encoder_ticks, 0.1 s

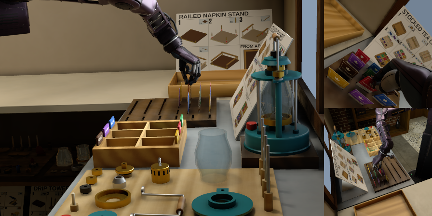R joints 83 48 -112 92 47 -64 100, 554 -267 924, -5 4 -100, 80 -59 -6, 0, tips 12 32 105, 20 43 106, 6 44 106, -8 34 53, -18 33 48. Torso joints 753. Base. Camera -390 -1686 1263, 49 84 -24, 85 -52 -6
2995,2591,779,3091,2580,1316,3180,0,12,32,105,20,43,106,6,44,106,-8,34,53,-18,33,48,753,0,0,2048

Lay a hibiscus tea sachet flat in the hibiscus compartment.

3050,2663,789,3180,2605,1270,3149,0,14,41,102,19,40,104,5,41,104,-8,34,51,-17,33,47,753,0,0,2048
